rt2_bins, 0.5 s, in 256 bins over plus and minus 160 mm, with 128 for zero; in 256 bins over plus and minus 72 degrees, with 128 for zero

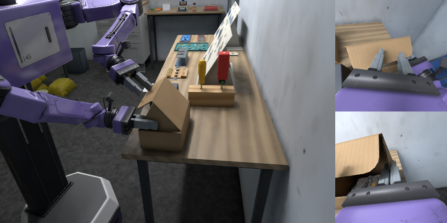R 586 -76 98, 98 15 -9, 15 -99 -1, 6. L 518 12 171, 84 -30 -46, -34 -94 -1, 39. Base. Camera 854 -686 530, -29 81 -51, 95 32 -5

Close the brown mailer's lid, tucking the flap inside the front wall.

0 128 128 128 128 128 128 244 177 152 153 142 169 157 0 128 128 128
